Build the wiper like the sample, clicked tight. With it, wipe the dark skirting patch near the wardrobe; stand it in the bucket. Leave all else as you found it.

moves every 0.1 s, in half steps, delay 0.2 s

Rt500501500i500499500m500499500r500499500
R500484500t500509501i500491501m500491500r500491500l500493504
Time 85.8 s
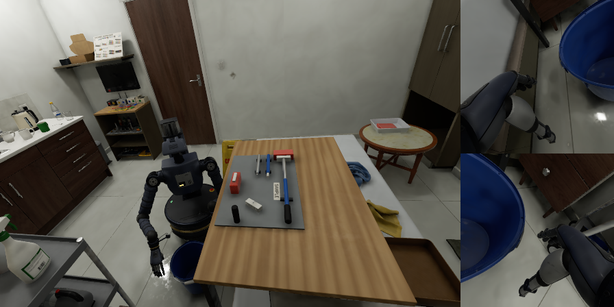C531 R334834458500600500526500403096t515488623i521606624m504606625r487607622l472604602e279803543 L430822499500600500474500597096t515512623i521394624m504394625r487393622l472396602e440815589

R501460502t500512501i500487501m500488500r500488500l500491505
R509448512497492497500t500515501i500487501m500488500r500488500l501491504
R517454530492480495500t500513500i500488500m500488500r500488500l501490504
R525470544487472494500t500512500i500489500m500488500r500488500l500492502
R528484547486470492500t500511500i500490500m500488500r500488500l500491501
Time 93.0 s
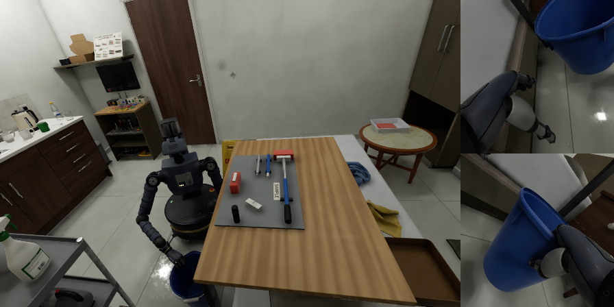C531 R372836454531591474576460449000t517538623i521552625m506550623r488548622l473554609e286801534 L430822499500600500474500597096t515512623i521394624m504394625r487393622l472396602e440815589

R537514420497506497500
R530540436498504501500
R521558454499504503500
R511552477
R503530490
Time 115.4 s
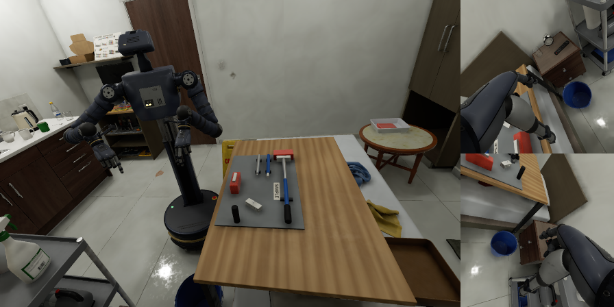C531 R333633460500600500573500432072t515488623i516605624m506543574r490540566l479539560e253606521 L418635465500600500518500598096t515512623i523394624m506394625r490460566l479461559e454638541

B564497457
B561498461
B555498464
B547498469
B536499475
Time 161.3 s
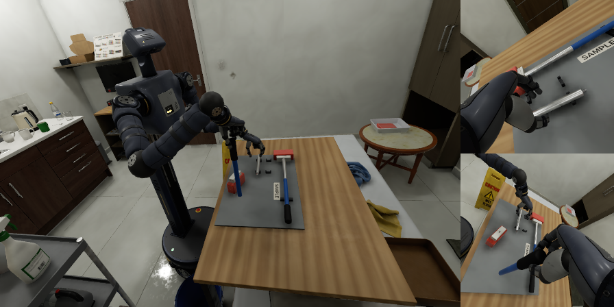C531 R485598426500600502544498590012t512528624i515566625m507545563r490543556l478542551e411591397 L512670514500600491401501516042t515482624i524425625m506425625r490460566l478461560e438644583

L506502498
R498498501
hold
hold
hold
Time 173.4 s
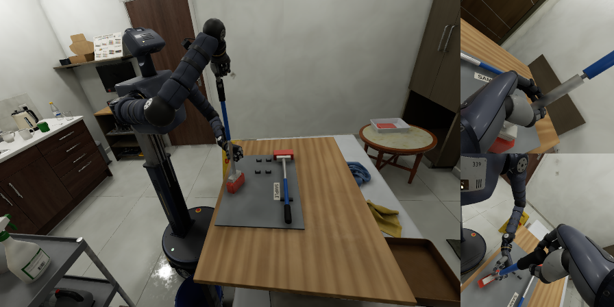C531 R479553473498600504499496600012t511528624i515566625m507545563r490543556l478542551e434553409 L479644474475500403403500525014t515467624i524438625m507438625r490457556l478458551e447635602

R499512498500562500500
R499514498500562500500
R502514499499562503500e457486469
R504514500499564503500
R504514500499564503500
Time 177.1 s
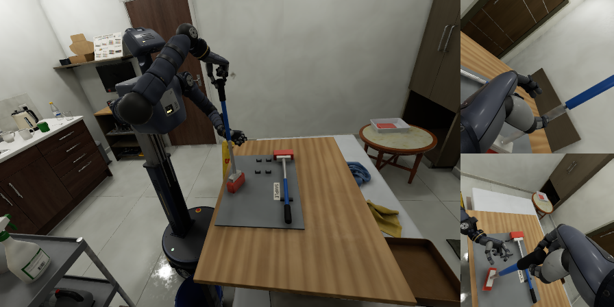C531 R479553474501600504579496562012t511528624i515566625m507545563r490543556l478542551e421545400 L486623488488490401401503512043t515482624i524424625m506424625r490459564l479461558e445630614

R503508501 L511404494483478500500l500500501
L511404494483478500500r500501501
L508406493485480499500
L507420491489484498500
L506444493490488497500
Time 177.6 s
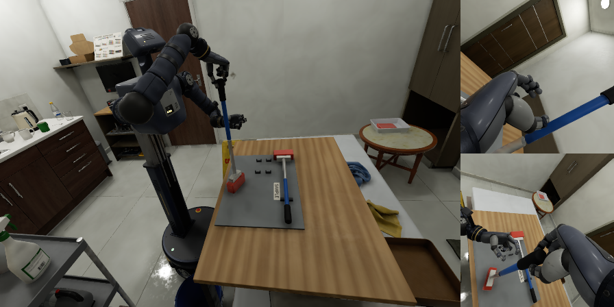C531 R479553475501600504579497562012t511528624i515566625m507545563r490543556l478542551e421545400 L489597487507476403400504491043t515482624i524424625m506424625r490460566l479461559e452631606

L506472498494492500500
L503490501
hold
hold
hold
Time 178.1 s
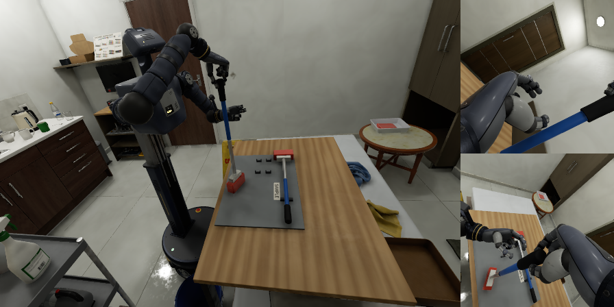C531 R479553475501600504579497562012t511528624i515566625m507545563r490543556l478542551e421545400 L490589486513472405401504485043t515482624i524424625m506424625r490460566l479461559e453633600

hold
L502502499
L504502499
hold
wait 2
Lt504498501i500496501m500499501
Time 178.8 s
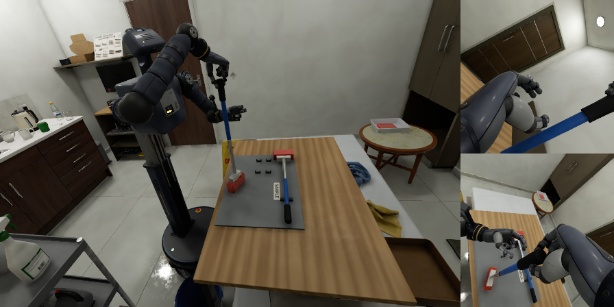C531 R479553474501600504579497562012t511528624i515566625m507545563r490543556l478542551e421545400 L490589486513472405401504485043t515482624i524424625m506424625r490460566l479461559e453633600

Lt529484498i501479499m500489502r500500505l500500501
Lt549462486i502458491m500466502r498491535l500500514
Lt546443468i502444476m499438487r493448553l492478540
Lt518437457i501457475m498440476r492404528l483435536
Lt490449463r495414498l481424511
Lt486472478i500493492l488443484
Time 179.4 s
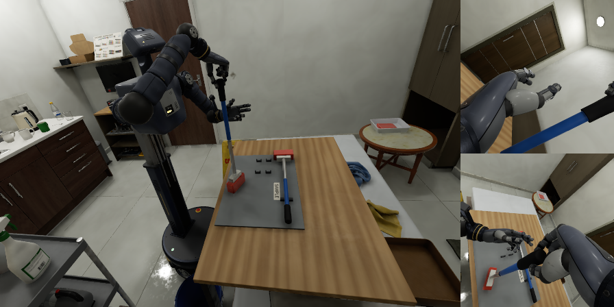C531 R479553474501600504579497562012t511528624i515566625m507545563r490543556l478542551e421545400 L490589486513472405401504485047t573425595i526364605m506362616r483407622l471436602e453633600

Lt492491493i500501500r501488491l498481488
Lt499499500i499517511m500509507r501501500l499493494
Lt503503503i498541514m500533516r502519509l501506504
Lt504506505i497550505m500554510r503542509l505526510
Lt505505504i498539495m500550499r503550499l507542505
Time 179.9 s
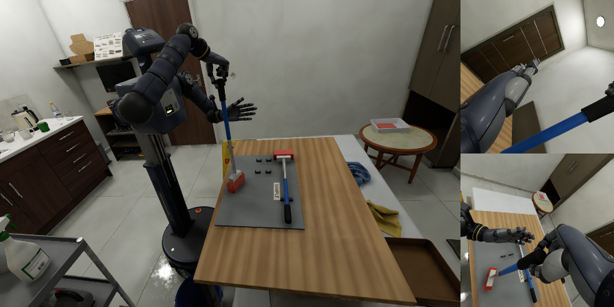C531 R479553474501600504579497562012t511528624i515566625m507545563r490543556l478542551e421545400 L490589486513472405401504485012t561399575i525380611m505363614r484369608l460382590e453633600

Lt502503502i499518494r502536492l506537496
Lt502502500i500507496m500510496l503522493
Lt500501501m500505497
Ll501503499
Rt508540481i508462481m500500501r500499501l500500501 L495496487
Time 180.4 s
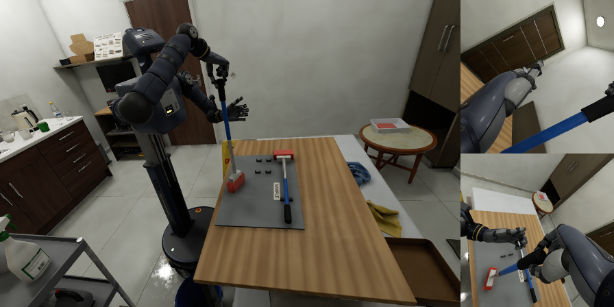C531 R479553474501600504579497562012t511528624i515566625m507545563r490543556l478542551e421545400 L490589486513472405401504485000t565404579i523419605m505414613r487421606l467430592e453633600

Rt512555464i512448463 L486490467499500498500
Rt512556462i512447461 L477484443
Ri513445459m500500499r500501499l501500500 L470480426
Rt511546467i513438456 L467482423
Rt511541470i514434456l500500499 L467484433
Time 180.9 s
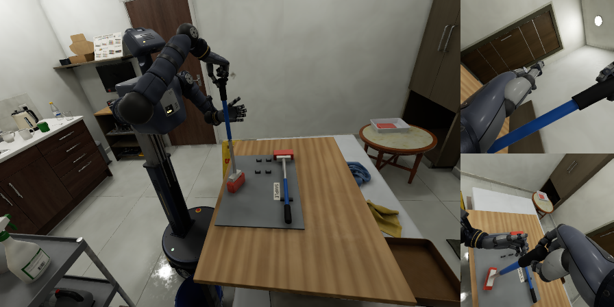C531 R479553475501600504579497562006t512540621i515577624m507545564r490543556l478542552e421546400 L486586475513471405401505485000t564404580i523419605m505416611r487421606l468431591e455637587

L469488452
L471494472
Rt505523488i506456486 L474498488i499513493m500514492r501514492l502511493
R501502502t499500500i501492500 L482502498
Rt500500499i500502500 L485502501i500512492m500513491r500513492l500498501
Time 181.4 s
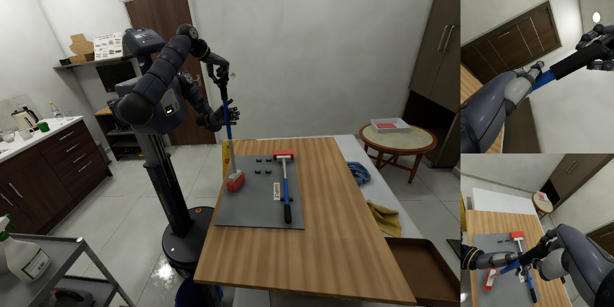C531 R479553474501600504579496562006t512541621i515578623m507545563r490543556l478542551e421546400 L478583464513471405401505485000t564404580i523420604m505417611r487422606l468432591e453639573

R502502499t501504498i499509499 Li500510491m500511490r500510490
R502502499t501503498i499509500 Li500509491m500510490r500509490
Rt501491501i499510501m500499503r500499502l501499502 L497500497i500508490m500509489r500508489
Rt502480502i500505501m500499506r500496504l501499503 Li500499502m500507489r500506489
Rt503477502i500501501m500500507r500499505l501497504 Lm500507488r501506489
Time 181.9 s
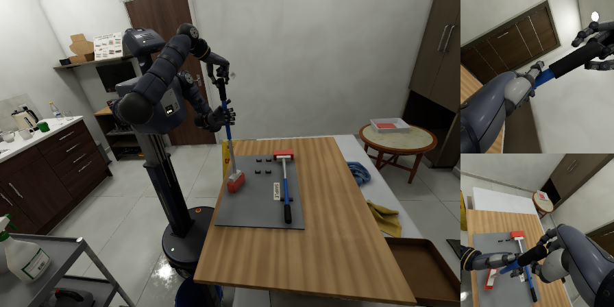C531 R479553474501600504579497562017t512532622i515584624m507544563r490543556l478541551e421545400 L476583464512472405401506485000t564404580i523441589m505440592r487445587l469432590e452640573

Rt502487501i500496501m500500506r500499503l501499505 L501500502m500507488r500506488
Rt501497501i500495501m499500505r500500502 Lm500502497r500506488
Ri500495500r500500502l500500503 Li500501499r500501497l500504497
Rm500500502r500500502 Li500502498m500500499r500500499l500505496
Rt500501500i500498500r500500502l500500502 Li500503497r500500499l501505497
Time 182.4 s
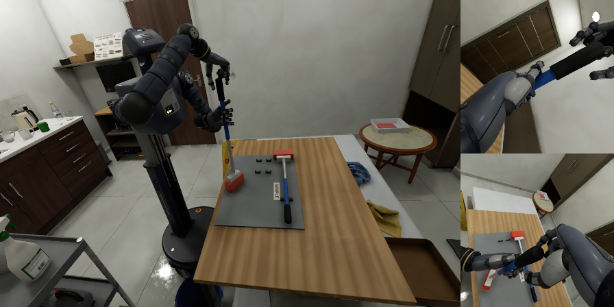C531 R479553474501600504579497562034t515513624i515581625m506544573r490541562l479539557e421545400 L476583464513472405401505485000t564404580i522439593m505448581r488453570l469433590e451640573

Rm500500501r500500502 Li500504495m500501496r500500498l501504497
Rr500500502 Li500504494m500501495r500500497l501505497
Rr500500502 L499500503i500504494m500501495r500500496l500505497
Li500504494m500501495l500504497
Li500503495m500501494r500500496
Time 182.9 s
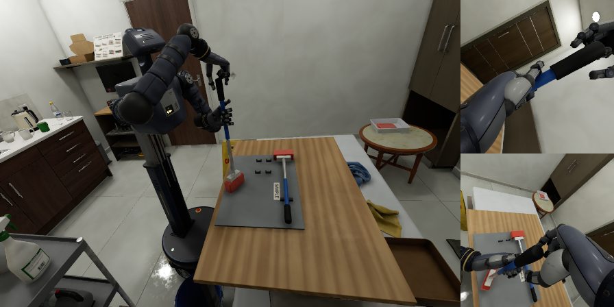C531 R479553474501600504579497562032t515514624i515579625m506544574r490541565l478539559e421545400 L476583464513472405401505485000t564404579i522444586m505450577r488454568l470442584e451640573

Li500503495m500501494r500500496l501502498
Li500503495m500501494r500500496l501502498
Li500502494m500500494r499500496
Li500502494m500500494r499500496l500502498
Li500502494m500500494r500499496l500502498
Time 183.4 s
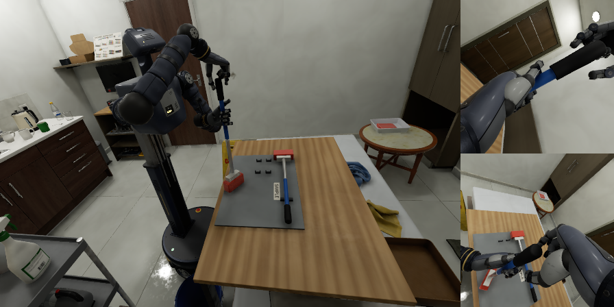C531 R479553474501600504579497562032t515514624i515579625m506544574r490541566l478539559e421545400 L476583464513472405401505485000t564403579i522449580m505454571r488456563l470445580e452640573

R500500500 Lm500500494r500499496l500502498
R495498487504496499500 L504488505495500504500i500502494m500500494r500499496l500502498
R489496470510490498500 L510474511490500508500i500501494m500499495l500502498
R482488451518484498500e456530467 L520470520480500514500i500501494m500499495r500499496l500502498
R475482439523480498500t500502500i500498500 L527478528473500520500i500501494m500499495l500502498
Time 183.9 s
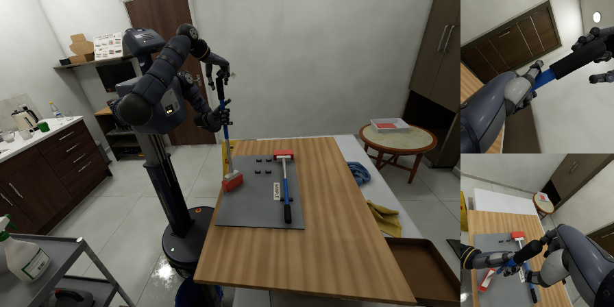C531 R478553472501600507576495564032t515514624i515579625m506544574r490541566l478539559e419548398 L477581465514469406401502485000t564403578i522454574m505457564r488457560l470448577e452640572

R471482434526478497500t500505500i500495500 L531486533470500524500m500499495r499499496l500502498
R472488436528478494500i500495500 L535490536470500522500i500501494m500499495r499499496l501501498
R472498436528482494500t500504500i500495500 L537496537470500522500m500499495l501501498
R471506434530484493500t500504500i500495500 L537504537470500524500i501500495m500498495r500499496l500501498
R469516435531486491500t500504500i500495500 L537512537470500524500i501500495m500498495l500501498
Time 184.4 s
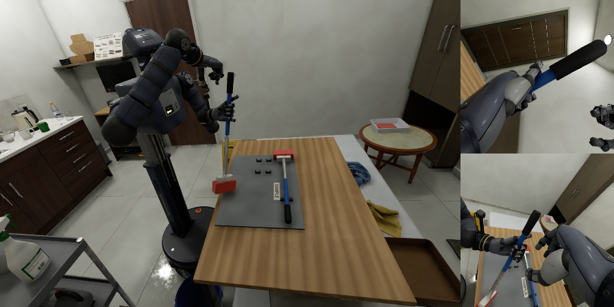C531 R471549455502595531563475574025t515519624i515574625m506544574r490541566l478539559e405560389 L486577474521449417403479488000t564403578i522457569m505458559r488459557l471450574e446642575

R468524437531488491500t500504500i500495500 L537518537470500524500i500500495m500498495r500499496l500501498
R468532442531492491500t500504500i500495500e425540487 L539526541469498524500i500500495m500498495l500501498
R468540448531494491500t500504500i500495500 L539536543469498524500i500500495r499498496l500501498
R469546452531496491500t500505500i500495500 L542544544470500524500i500499495r499498496l500501498
R470548454530500489500t500505500i500495500 L544550543470500524500i500499495l500501498e468504523
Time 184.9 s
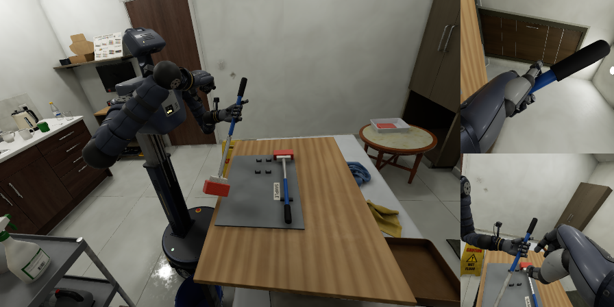C531 R463556440506582557552449568015t515525625i515567625m506544574r490541566l478539559e385572385 L497582486534434433410456497000t564403578i522459565m505459556r488460554l471452571e436644579

R472548453528502490500t500505500i500495500e423526505 L545552545469500524500i500499495r500498496l500501498e477500525
R471550455528504490500t500505500i500495500e431526509 L544550543469500524500i500499495l500501498e483500523
R472548459526506490500t500505500i501494500e438524510 L541546540470500524500i500499495l500501498e482502515
R476544464523508492500t500505500i501494500e449526512 L535542536474500522500i500499495r499498496l500501498e479502508
R478542470521508492500t500505500i501494500e464546518 L532538535475498520500l500501498e478502504
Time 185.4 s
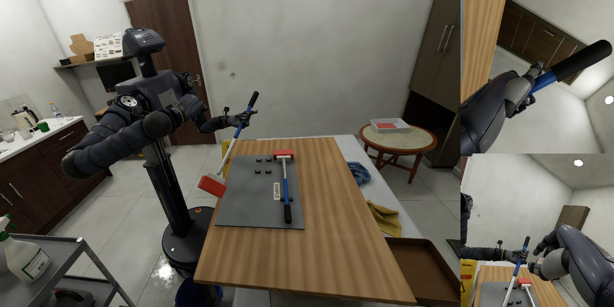C531 R456568428516563576548428550004t515533625i516559626m506544574r490541566l478539559e365579387 L510596498548427452421440511000t565403578i522461563m505460554r488461552l471453567e430645585

R477548472521510494500t500505500i501494500e466564523 L535540536473498520500l500500498e477502502
R476554470521512494500t499505500e462572531 L537542537472500523500l500500498e479502501
R477558472521516492500t500505500e462584542 L541546540470500524500r500498496l500500498e481502501
R478564476523520492500t500505498i500494498e466600557 L541548542469500524500l500500498
R484568491521524494500t503523490i504476489m500500498r500500498l501500499e468610574 L544550543469500524500l500500498
